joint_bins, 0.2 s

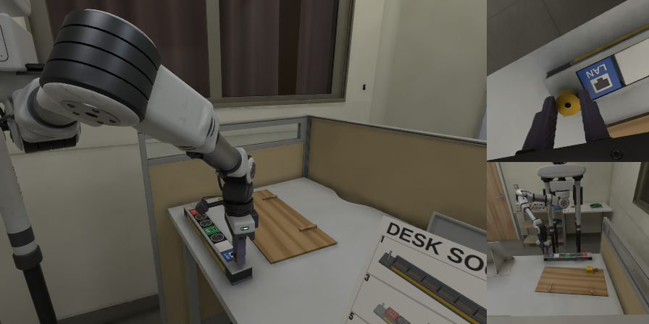R joints 78 106 -119 125 -92 57 -123, 586 -153 68, -1 0 -100, 24 97 0, 26. Torso joints 673. Base. Camera 326 -648 480, 46 84 -29, 87 -49 -1

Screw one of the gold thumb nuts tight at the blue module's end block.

127 127 127 127 126 127 128 42 128 128 128 128
